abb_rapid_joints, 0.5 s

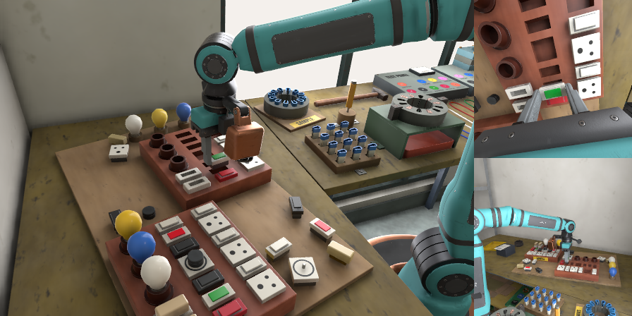R joints 23 -1 108 0 73 -131, 593 -220 92, 0 0 -100, -95 -31 0, 47. Base. Camera 747 477 568, -23 -80 -56, -97 26 3
MoveAbsJ [22.6,-1.0,108.0,0.2,72.7,-130.8], vmax, fine, tool0;
g_MoveTo 46.7;
Set_base [0.0,0.0,0.0];

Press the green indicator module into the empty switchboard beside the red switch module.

MoveAbsJ [22.5,-0.8,108.7,0.2,71.9,-130.9], vmax, fine, tool0;
g_MoveTo 35.7;
Set_base [-0.1,-0.2,0.0];
